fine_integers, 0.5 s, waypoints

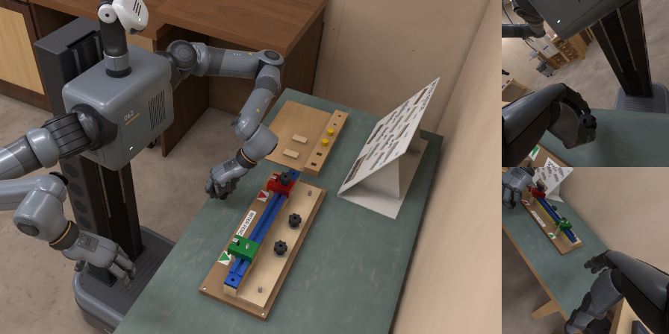R 339 -421 182, 0 0 -100, 91 42 0, 96, tips 17 -13 122, 29 106 123, 6 107 125, -18 107 121. L 363 41 42, 0 0 -100, 69 73 0, 28, tips 16 -25 123, 26 -69 124, 6 -70 125, -13 -40 61. Camera 907 -858 1179, -32 64 -70, 86 50 6
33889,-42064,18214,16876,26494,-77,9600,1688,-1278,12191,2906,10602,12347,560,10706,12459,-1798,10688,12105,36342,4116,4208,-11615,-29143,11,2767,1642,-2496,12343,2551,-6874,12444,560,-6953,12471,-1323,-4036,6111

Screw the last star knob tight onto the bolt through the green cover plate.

33854,-42070,18236,16871,26492,-75,9600,1682,-1267,12194,2905,10594,12350,560,10698,12462,-1797,10677,12109,39637,1122,12099,-7260,-30544,-41,1298,1839,-4301,11842,2450,-6061,12225,560,-6063,12169,-1325,-4135,5752
